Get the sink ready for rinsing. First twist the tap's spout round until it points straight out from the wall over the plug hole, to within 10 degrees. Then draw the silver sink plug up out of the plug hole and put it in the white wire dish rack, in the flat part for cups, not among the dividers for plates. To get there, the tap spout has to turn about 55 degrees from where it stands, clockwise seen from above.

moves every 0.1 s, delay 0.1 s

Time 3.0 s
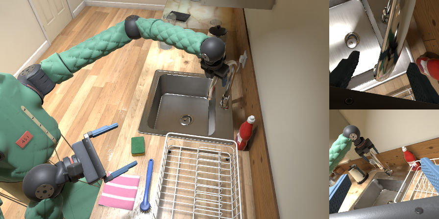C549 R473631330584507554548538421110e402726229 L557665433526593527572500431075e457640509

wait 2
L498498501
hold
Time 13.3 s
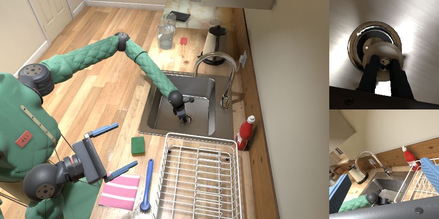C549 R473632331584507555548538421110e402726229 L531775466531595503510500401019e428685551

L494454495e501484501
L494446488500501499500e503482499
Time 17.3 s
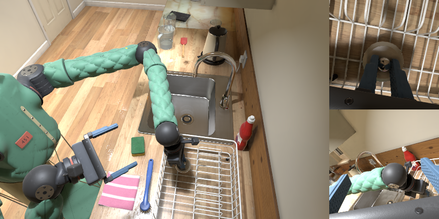C549 R473632330584507555548538421110e402726229 L519714356531595494480500402019e472659482

hold
L499509501500501500500
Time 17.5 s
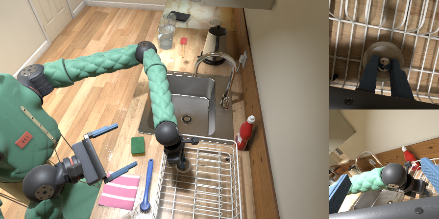C549 R473632330584507555548538421110e402726229 L519713356531595494480500402019e472659482

L499520501e502511497
L499527502500501501500
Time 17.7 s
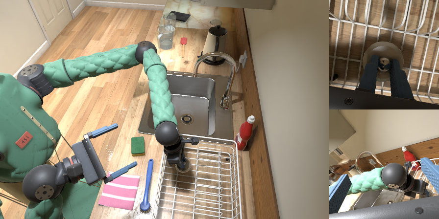C549 R473632330584507555548538421110e402726229 L519716356531595494479501402019e472661482

L499525502
L498523502
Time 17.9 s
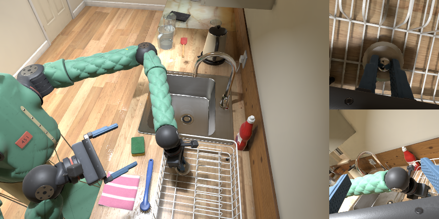C549 R473632330584507555548538421110e402726229 L519722356530595494479500402019e472664482

L499518501
L499513501
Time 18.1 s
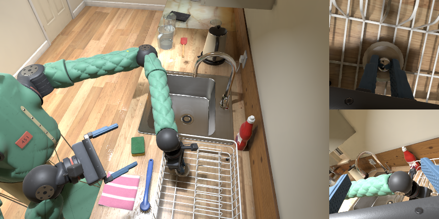C549 R473632330584507555548538421110e402726229 L519727356530595494479500402019e473666482

L499509501
L499504501
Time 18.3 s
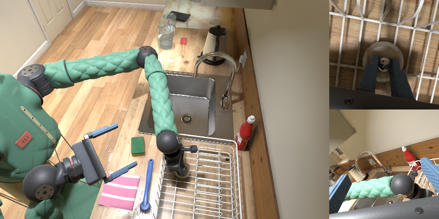C549 R473632330584507555548538421110e402726229 L519730356530595494479500402019e473667482

hold
hold
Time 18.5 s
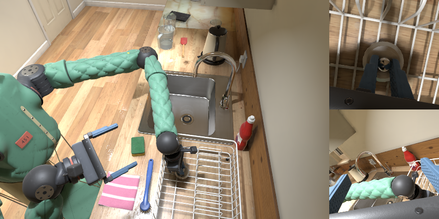C549 R473632330584507555548538421110e402726229 L519730356530595494479500402019e473667482

L499500501500500500531
hold
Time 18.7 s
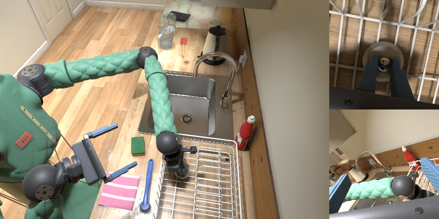C549 R473632330584507555548538421110e402726229 L519730356530595494479500402027e473668482

L499499501
hold
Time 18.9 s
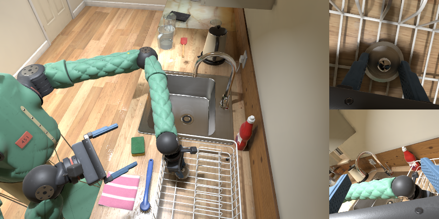C549 R473632330584507555548538421110e402726229 L519731356530595494479500402050e473668482

L499492501
L499484501
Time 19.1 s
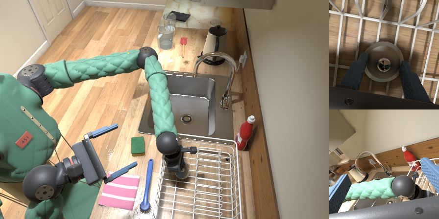C549 R473632330584507555548538421110e402726229 L519730356530595494479500402050e473667482

L498471502
L497458502e499483499
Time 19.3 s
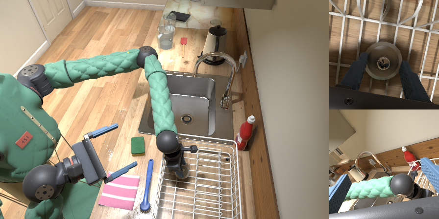C549 R473632330584507555548538421110e402726229 L518725356530595494479500402050e473665482

L494449504499500499540e498477500
L489444507499500499540e496475504
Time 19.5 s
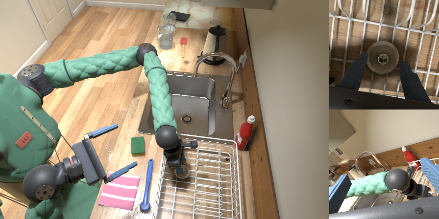C549 R473632330584507555548538421110e402726229 L518715356531595493479500402050e472659483

L483446510500500498540e495477507
L477448513500500498540e494479509
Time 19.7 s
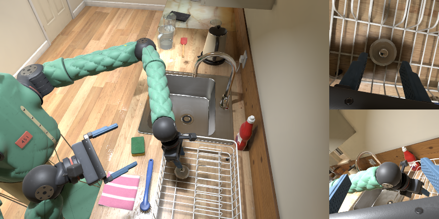C549 R473632330584507555548538421110e402726229 L514704358532594493479500402073e470654486

L476453514499499498537e493480512
L477461514499499498500
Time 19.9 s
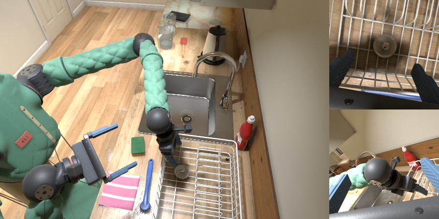C549 R473632330583507555548538421110e402726229 L510694361534594493479500402104e468649489

L484475509
L492488505500500499500
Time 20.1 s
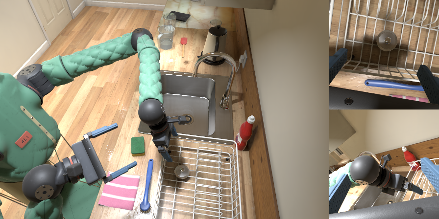C549 R472631330584507555548538421110e402726229 L506688363535593493480500402110e467646491

hold
L499499501
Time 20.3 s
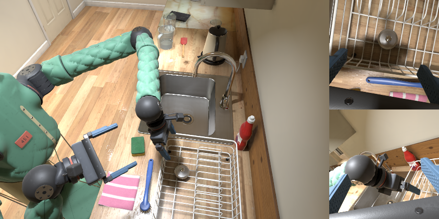C549 R473632330584507555548538421110e402726229 L505688363536593493480500402110e467646491

hold
hold
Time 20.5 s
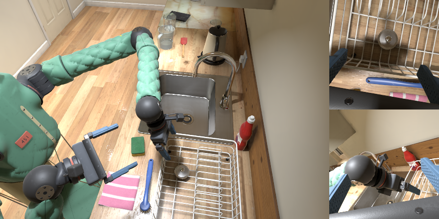C549 R473632330583507555548538421110e402726229 L506688363535593493480500402110e467646491

hold
hold
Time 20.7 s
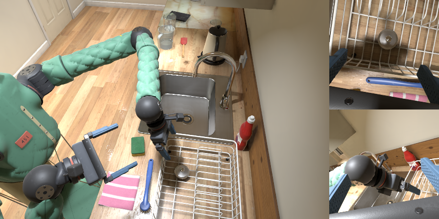C549 R473632330583507555548538421110e402726229 L505688363535593493480500402110e467646491

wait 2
L499498500
hold
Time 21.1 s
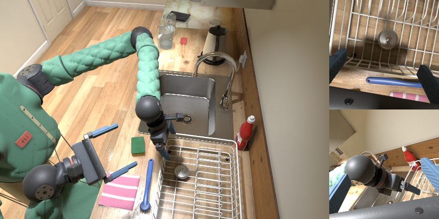C549 R473632330584507555548538421110e402726229 L505688363535593493480500402110e467646491

hold
hold
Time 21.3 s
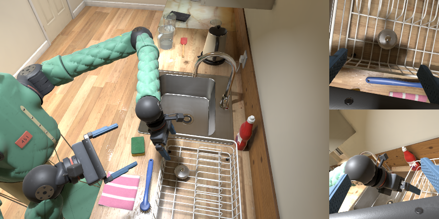C549 R473632330584507555548538421110e402726229 L505688362535593493480500402110e467646491

hold
hold
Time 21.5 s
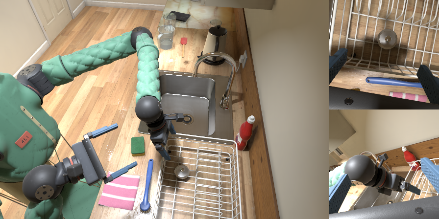C549 R473632330584507555548538421110e402726229 L505688362535593493480500402110e467646491

hold
hold
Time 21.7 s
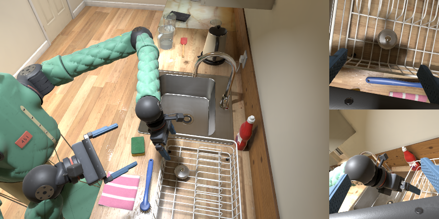C549 R473632330584507555548538421110e402726229 L505688362535593493480500402110e467646491

hold
hold
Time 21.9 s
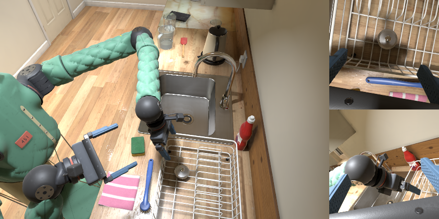C549 R473632330584507555548538421110e402726229 L505688362535593493480500402110e467646491

done
